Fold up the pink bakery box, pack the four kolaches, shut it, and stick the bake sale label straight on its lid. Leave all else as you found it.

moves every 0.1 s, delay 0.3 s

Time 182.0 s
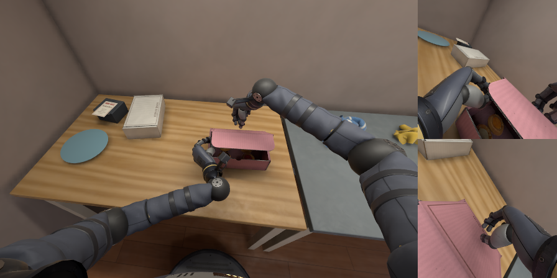C551 R535627375505599487466514593010t515534624i524560625m506559625r490541566l479539559e596580300 L503633357535532588591513460000t514463624i524448626m506450625r490457556l478459551e436625277 E503550

R500504496t500504500i500495500
R500505496t500503500
R500505497t501503499i499497499m500496498
Rt502510496i498494497m499493496r500500498l500500498
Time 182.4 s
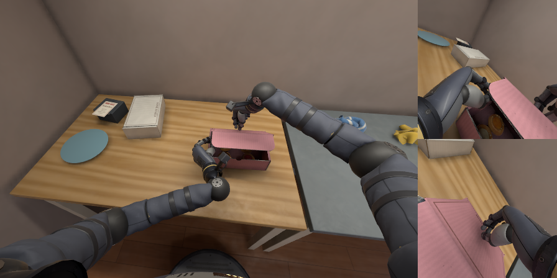C551 R535629373505599487466514593000t515540624i524554625m506552626r490541566l479539559e597582299 L503633357535532588591513460000t515463624i526448626m507451626r490457556l478459551e436625277 E503550

Rt503517493i497491496m499490494r500500497
Rt503518493i497491497m499490495l501500497
Rt502512495i498493497m499492496r500500497 Lt496485494i496509496m500501499
Rt502502499i500497499m499497499r500500497l501501498 Lt499495499i499503499m500501500
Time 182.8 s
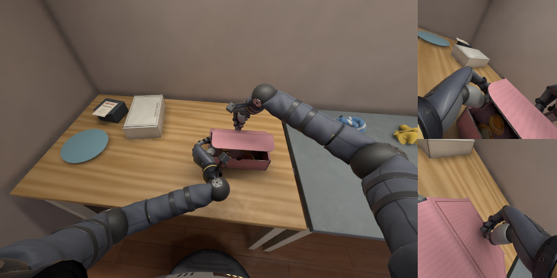C551 R535629372505599487466514593000t514543623i524550625m507551626r490541565l479540559e597582299 L503633357535533588591513460000t515464624i525448626m507451626r490457556l478459551e436625277 E503550

Rt502499499i501499499m499498499r500500497l500500498 Lt500501500i500499500m500499500
Ri500499500m499498499r500500497l500500498 Lt500502500i501498500m500498500
Rt502506497i499496498m499495497r500501498l500501499 Lt499503500i500496500m500496500
Rt503513495i497492497m499492496l500501499 Lt499504500i500495500m500495500
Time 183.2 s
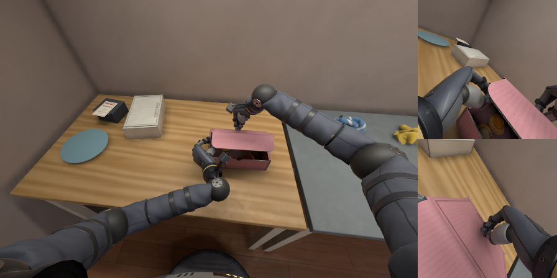C551 R535629372505599487466514593000t514545623i524550625m506551626r490541561l479540556e597582298 L503633357535533588590513460000t515464624i525448626m507450625r490457556l478459551e436625277 E503550

Rt503515493i497492496m499491495r499501498l500501499 Lt500509500i500487500m500486500r500502504l500501501
Rt503515494l500501498 Lt500505500i499489499m500488500r500501504l501502505
Ri498492497 Lt500501500i499494499r500502507l500501504
Ri498492497r500501498 Ll500501503
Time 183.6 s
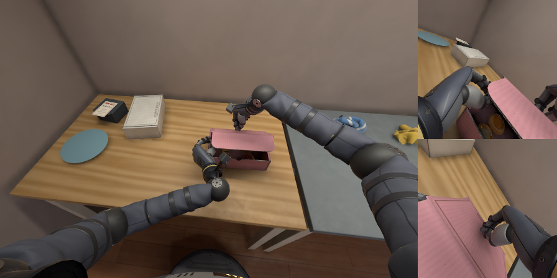C551 R535630372505599487466514593000t515544622i524550625m505550625r490541559l479541554e597582298 L503634357535533588590514459007t515468625i525444626m507447626r490457556l478459551e436625277 E503550

Rl500500499 Li499501500r500500503l500500502
Rr500501499 Lr500500502
Rt503514495m502492496 Lr500500502l500500502
hold
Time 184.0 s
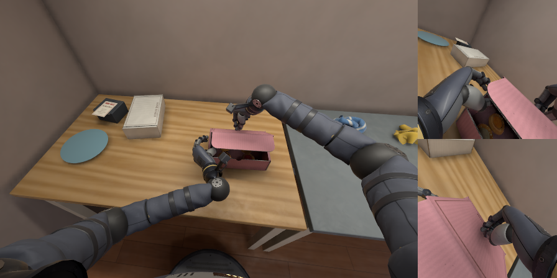C551 R535630372505599487466514593000t514547622i524550625m504549624r490542557l478542552e597582298 L503633357535533588590514459022t515472625i524434625m507435626r490459563l478460556e436625277 E503550

Rt501506498i498496498m501496498r500501498l500501498 Lr500500502l500500502
Rt500497500i500499500m499500500 L500499500
Rt500500499i499497499m499498499r500500501l501500501 Ll501500501
Rt501508497i498492497m499494497r500499503l501499503
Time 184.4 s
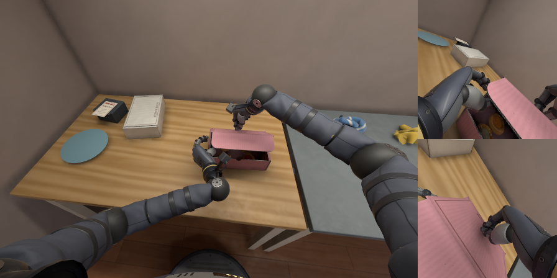C551 R535630372505599487466514593000t516547622i524551625m507549625r490543556l478542551e597582298 L503633357535533588590514459021t515471625i524435625m507435626r490459565l478461558e436625277 E503550

Rt502515494i496490495m500491495l501499502 L500499499
Rr499500500 L499498494
Rr500501499l500500499 L496497488
L490495481
L483493479
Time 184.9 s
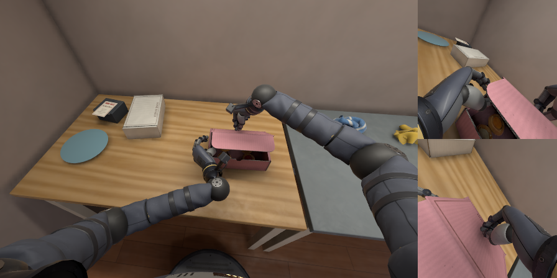C551 R534630372505599487466514593000t516547622i524551625m506549625r490542557l478542552e597582298 L503633357535533588590514459021t515471625i524435625m507435626r490459566l479460559e436625277 E503550

Rr500500499 L470488485499501502500e468496493
Ri498489496 L463482494498503505500e459489498
L471477500497506509500e464485504
L486476500496508512500e475485509
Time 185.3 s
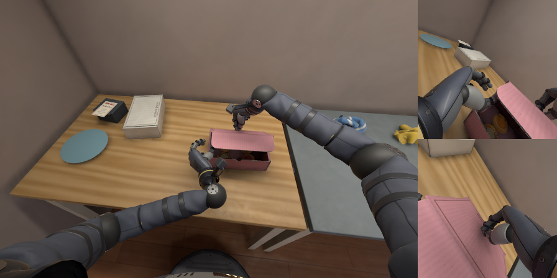C551 R534630372505599487466514593000t516547622i523552626m508549625r490543556l478542551e597582298 L500631351535533588590514459021t515472625i524435625m507435626r490459566l479460559e430626273 E503550

Rt500509497i497492497m498493497 L496476500495509514500e483486513
Rt499503499i497495498m498496498r500500501l501500501 L501476500495509514500e488487515
Rt499501500i498496498m499497499r500499503l501499502 L505478499495509514500e493488515
Rt499502499i498495498m499498498r500499504l501499503 L508481496495509514500e498489516
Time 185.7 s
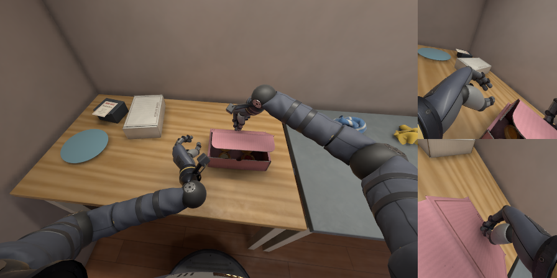C551 R535630372505599487466514593000t517547622i525551626m508549625r490543556l478542551e597582298 L488623348537541583584522451021t515471625i524435625m507435626r490459566l479460559e416621274 E503550

Rt500503499i498494498 L515485493495509514500
Rt500504499i498493498m499497498 L522488490495510514500
Rt500505498m500496498 L528492487495510514500
Rt500506498i498492497m500495498r500500499 L531494486495509514500e524497518
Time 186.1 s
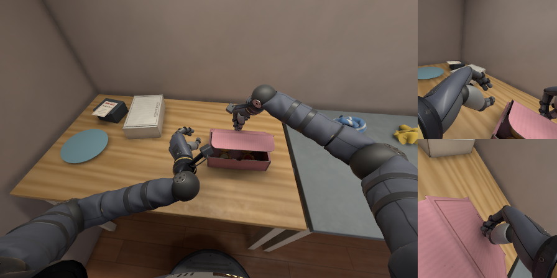C551 R534630372505599487466514593000t516547622i524552626m506549625r490542558l479541552e597582298 L489615347538554575573533440021t515471625i524435625m507435626r490459566l479460559e413616281 E503550

Rt501507497m500495497l500500499 L531495486495509514500e528495519
Rt500499500i499496498m500498499r500501497l500500498 L531495485494509515500e529495518
Rt500505498i498493498m500496498r500500498l500501499 L531495485494510514500e531495516
Rt501511495i497490496m499494496 L531496486495510514500e530494515
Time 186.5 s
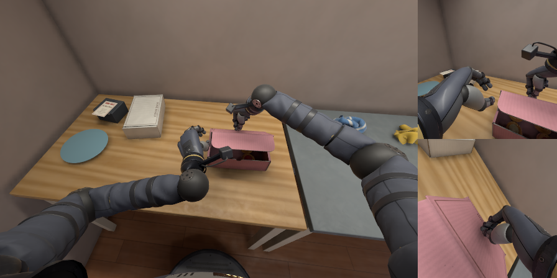C551 R534630372505599487466514593000t516547622i524552626m506549625r490542560l479540554e597582298 L500610341534568565553543427021t515471625i524435625m507435626r490459566l479460559e421614288 E503550

Rt501512495m499493496r499500499l500501500 L528500486495510514500e528494512
Rt501513494i496490495l500500499 L526504487495509514500e526494510
Rt501508497i497492497m500494498 L524507488495509514500
Rt500502499i498495498m500497499r500500501l501500500 L523510489495509514500
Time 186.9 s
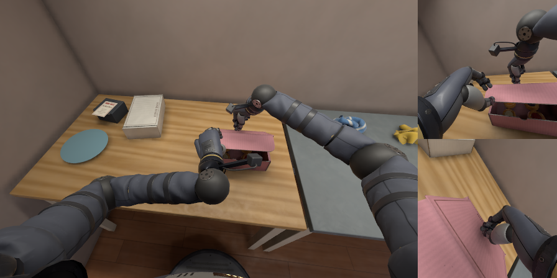C551 R534630372505599487466514593000t516547622i525552626m506549625r490542558l478541553e597582298 L513609335527580554532546417021t515471625i524435625m507435626r490459566l479460559e433612295 E503550

Rt500501500i499495498r500499502l501499502 L521511490494509513500
Rm500499499r500499503 L519510490495509512500
Rt500503499m500498498l500499502 L516508492496507510500
Rt500504499i498494498m500497498r500500501 L512506494497505508500
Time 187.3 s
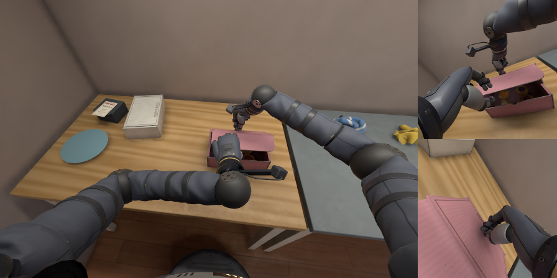C551 R534630372505599487466514593000t516547622i524552626m506548625r490542557l478541552e597582298 L523612329515588545511544411021t515471625i524435625m507435626r490459566l479460559e444610298 E503550

Rt500505498i498493498 L508504496498504505500
Rt500506497i498492497m500496497l501500500 L504502498499502503500
Rt500507497m500495497r500501499l501501499 L501501499499501501500
Rm500494497
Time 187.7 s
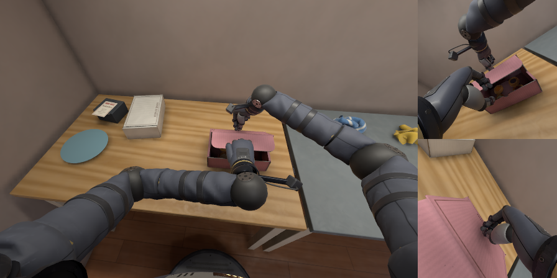C551 R534630372505599487466514593000t516547622i524552626m506549625r490541560l478540554e597582298 L529616325506592539496539408021t515471625i524435625m507435626r490459566l479460559e451608299 E503550

Rt500501500i498495498m500497499r500500499
Rr500499501l500499501
L500500500t500495500i500504500m500505500
R500500498t500502499m500498498 L501503502t500494500m500506500
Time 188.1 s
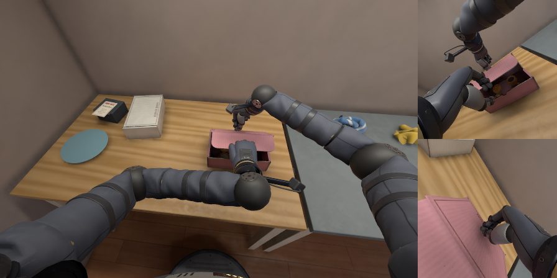C551 R534630372505599487466514593000t516547622i525552626m506548624r490542559l479541554e597582298 L531617324504593537491537408021t515471625i524435625m507435626r490459566l479460559e452608299 E503550

Rt500503499i498494498 L501505505t500494500i500505500m500506500e498498502
Rt500505498m500497498 L501506508t500494500i500505500m500506500
R500500499t500505498i497493497m499496498 L501505510t500495500i500505500m500506500
Rt500506498i497492497r500501499l501501499 L501506510t500494500i500505500m500506500
Rt500507497m499495497 L501508510501500500500t500494500i500505500m500506500
